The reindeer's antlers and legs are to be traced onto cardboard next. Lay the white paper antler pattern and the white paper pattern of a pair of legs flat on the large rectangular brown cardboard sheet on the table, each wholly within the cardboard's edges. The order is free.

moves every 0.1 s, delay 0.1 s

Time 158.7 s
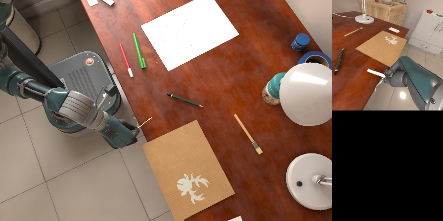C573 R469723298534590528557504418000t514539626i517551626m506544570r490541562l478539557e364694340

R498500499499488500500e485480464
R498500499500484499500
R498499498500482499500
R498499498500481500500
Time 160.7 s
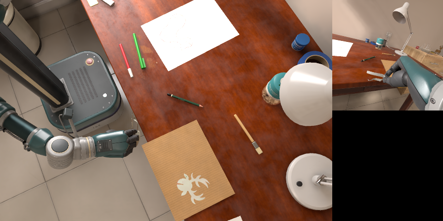C573 R468716295547580537588453492000t513539626i517551626m506544570r490541562l478539557e357684322

R509495501496500480500
R509495502495500481500
R510495502495499481500
R509496502495499482500
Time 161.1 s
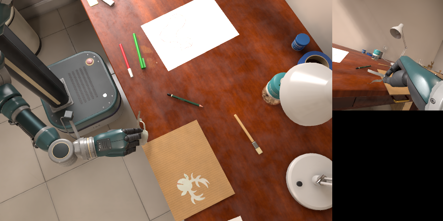C573 R473714295567567533572430495000t513539626i517551626m506544570r490541562l478539557e364692332

R508497502497499485500
R505497502498500489500
R503498501499500494500
hold
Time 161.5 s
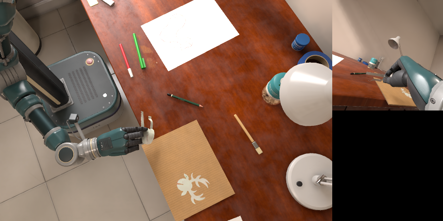C573 R476712295579553531555417500000t513539626i517551626m506544570r490541562l478539557e372698338

hold
hold
R503501499501503500500
R506501497502506500500
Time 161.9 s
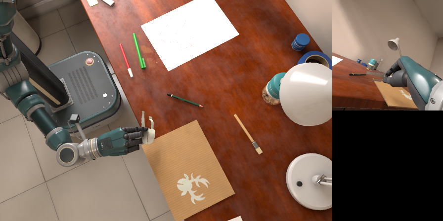C573 R477712295580551531554416500000t513539626i517551626m506544570r490541562l478539557e373698338

R511502494503511499500e503502508
R514502492504515498500e501502508
R516503491505517498500e502503510
R516503491505518498500e505504512
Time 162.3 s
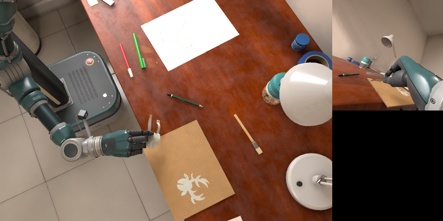C573 R481713292585548520551415487000t513539626i517551626m506544570r490541562l478539557e374699341

R517502491505518498500e508504513
R518502491506519498500e510505514
R518503490506519498500e514507516
R518503490505519498500e518507517
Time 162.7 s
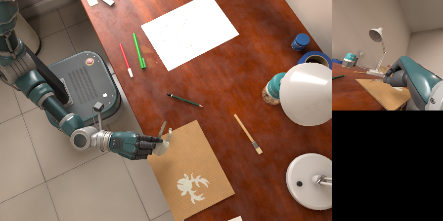C573 R489714287589545499542416466000t513539626i517551626m506544570r490541562l478539557e377701348

R517502490505518498500e522507519
R516503491505517498500e525507520
R514508493504514498500e524506517
R512512495502510499500e522504511
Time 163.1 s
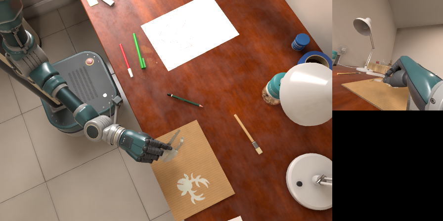C573 R495715282589543484532418453000t513539626i517551626m506544570r490541562l478539557e384703353

R508514496501505500500e516502505
R504513497e511502500
R501508499500501500500e505501498
Re502500499
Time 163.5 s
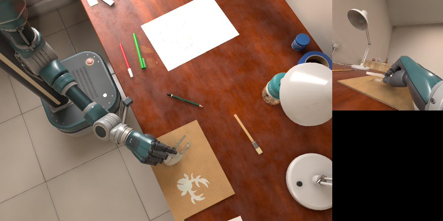C573 R498721281587543479528418450000t513539626i517551626m506544570r490541562l478539557e390704356

hold
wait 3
Rt502508498i501495498
Rt502501499i500502500m500500502r500499502l501500501
Rt501493499i498513501m500500503r500500502l500500502
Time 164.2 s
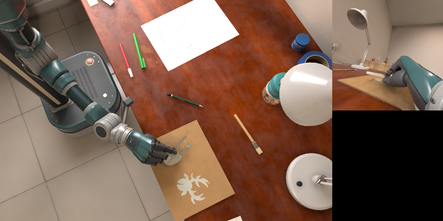C573 R498721281587543478528418450000t514539626i517551625m506544570r490541562l478539557e391704356

Rt501491498i498515501m500500504l500500502
Rt501491499i498515500m500500502r500500502l500500502
Ri499505499
Rt500498500i500501499
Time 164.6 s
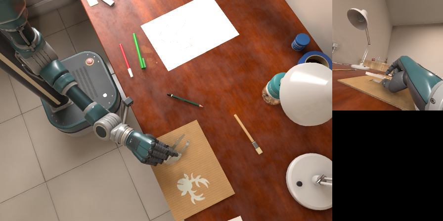C573 R498721281587543478528418450010t515530624i515565626m506544574r490541565l478539559e391704356

hold
Re505501502
Re512502509
Re519502516
Re524501519
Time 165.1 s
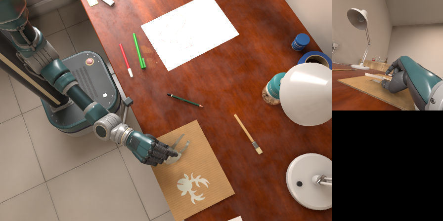C573 R498721280587543478528418450011t515529624i515565625m506544574r490541566l479539560e392705358

R499500500e528500519
Re531498519
Re533497519
Re536495518
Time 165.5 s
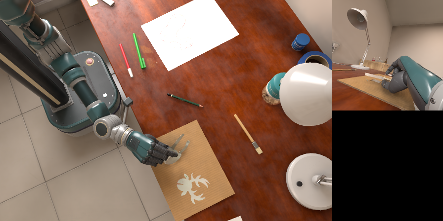C573 R498721280587543478528418450011t515529624i515565625m506544574r490541566l479539560e406704368

Re539493517
Re541491514
R500500501e543489511
Re544486508
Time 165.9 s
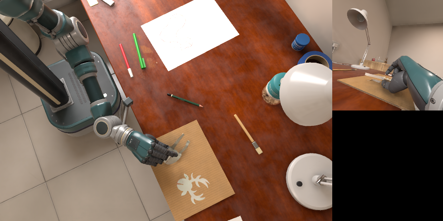C573 R498721280588543478528418450011t515529624i515565625m506544574r490541566l479539560e417702373

Re546484505
R499499500e546482501
Re546480497
R498499501e538481494
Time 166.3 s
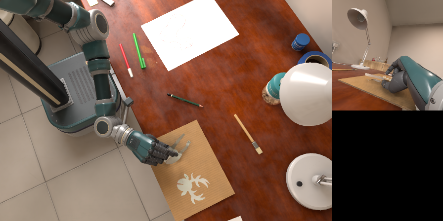C573 R499721280588543478527418450011t515529624i515565625m506544574r490541566l479539560e435696376

R497499502e524487495
R495499504e512493498
R492499507e506496502
R489498509e505495504
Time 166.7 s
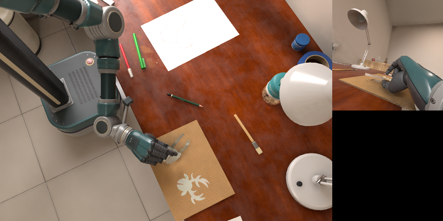C573 R498721281588543478528418450011t515529624i515565625m506544574r490541566l479539560e446690376

R487497512500499500500e508493506
R485495513e510491506
R485491513e512490506
R486488511498497502500e508493503
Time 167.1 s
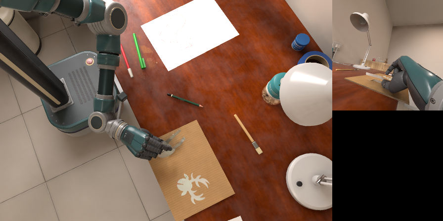C573 R492719286588543478528418450011t515529624i515565625m506544574r490541566l479539560e450686379

R488486506495492504500e499502498
R490484501493488506500
R491484498492486507500
R492484498491486507500
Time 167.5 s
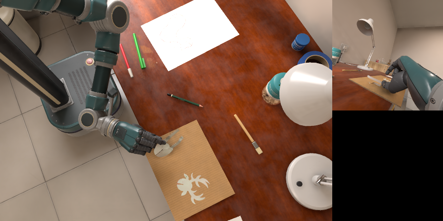C573 R488714288587547485538417459011t515529624i515565625m506544574r490541566l479539560e448688377

R492484498491485507500
R493484498491485507500
R493484497491485508500e487512476
R493484497490486508500e489510475
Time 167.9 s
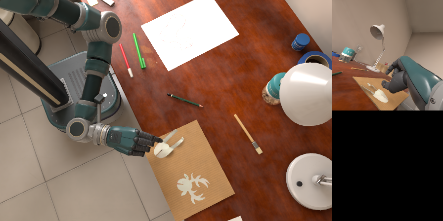C573 R486709288584554495552418477011t515529624i515565625m506544574r490541566l479539560e443693372

R493484497491486507500e489509475
R494487499492487506500e489508477
R495490499494490505500
R496493499496494503500
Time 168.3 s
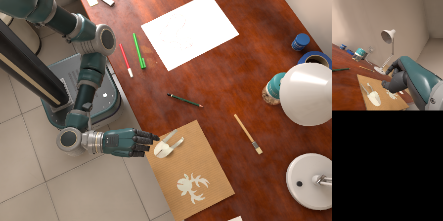C573 R483704287578562503563422498011t515529624i515565625m506544574r490541566l479539560e439696363

R498496500
hold
hold
R505506506500500502500
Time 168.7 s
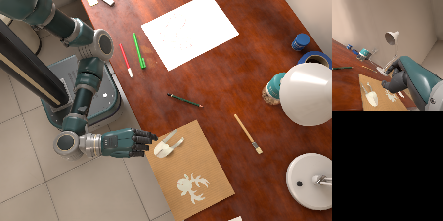C573 R483702287576565505565424504011t515529624i515565625m506544574r490541566l479539560e437697360

R511513512500500504500
R518522519499500506500
R520527521499500507500
R519529519500500507500e502497517
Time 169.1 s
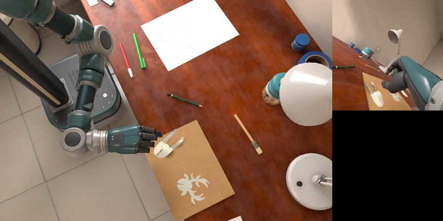C573 R487707291573568504568427504011t515529624i515565625m506544574r490541566l479539560e437697364

R515528513500500505500e502497511
R509524506e501499504
R504520502
R501511500
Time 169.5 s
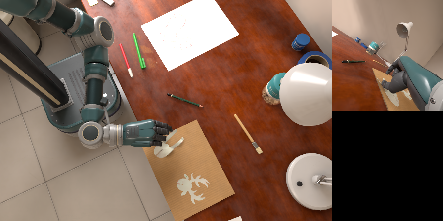C573 R493719296568573504573432505011t515529624i515565625m506544574r490541566l479539560e437696370

hold
hold
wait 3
R498499500
hold
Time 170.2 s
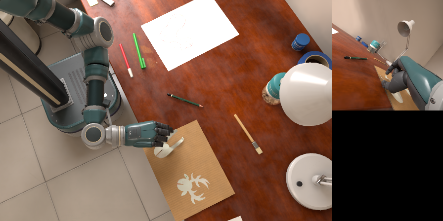C573 R494722296568573504573432504010t515529624i515565625m506544574r490541566l479539560e437696370

hold
hold
R501500496
R504500492
R506500490
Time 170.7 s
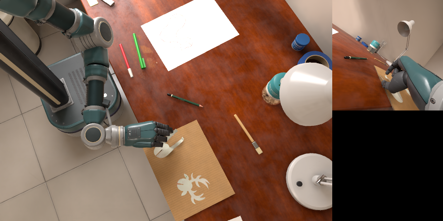C573 R494722296568573504573432504010t515529624i515565625m506544574r490541566l479539560e437696369

R506500490
R505500490
R505500490
R506500490
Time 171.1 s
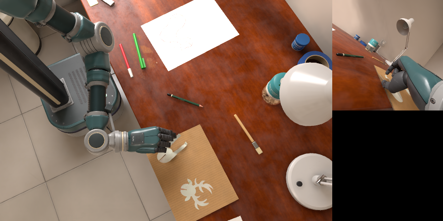C573 R496722291568573504573432504009t515530624i515565625m506544574r490541566l479539560e438697365

R505499491t500498500
R500498497t499497500e504498496
R494495504t499497501
R488489509
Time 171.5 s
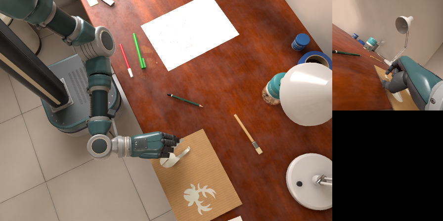C573 R498722288568574504573432504010t515530624i515565625m506544574r490541566l479539560e439696361

R484482509t500500501
R481475507t500501499
R479470505t500501499e499500503
R478467504
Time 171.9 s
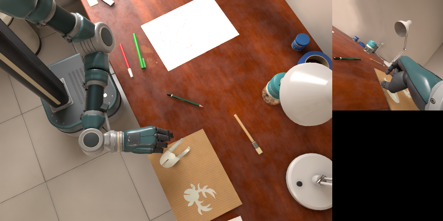C573 R492714291568573504573432505011t515528624i515565625m506544574r490541566l479539560e438697365

R479468504
R483474503
R487480503
R493489502
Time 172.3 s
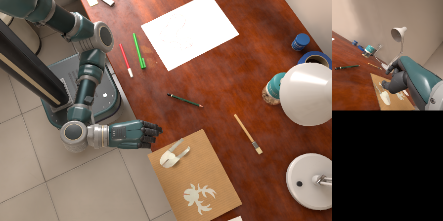C573 R485703292568574504573432504011t515529624i515565625m506544574r490541566l479539560e437697366

Re503499497
R499499500
hold
hold
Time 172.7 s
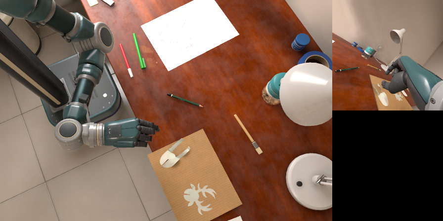C573 R483701293568573504573432504011t515529624i515565625m506544574r490541566l479539560e438697365

R505506499
R512514497
R521523494
R525528493e505498494
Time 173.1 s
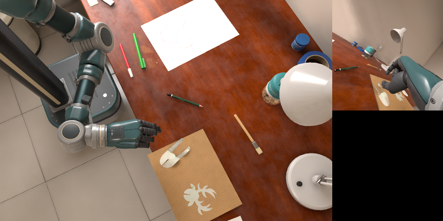C573 R486703292568573504573432504011t515529624i515565625m506544574r490541566l479539560e438697365

R525531493e506497493
R522530494e505498492
R515526495
R508521496
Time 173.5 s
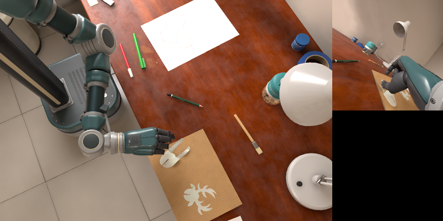C573 R496715289568573505573432504011t515529624i515565625m506544574r490541566l479539560e440696363

R504512495
R504505493
R505500491
R504499492
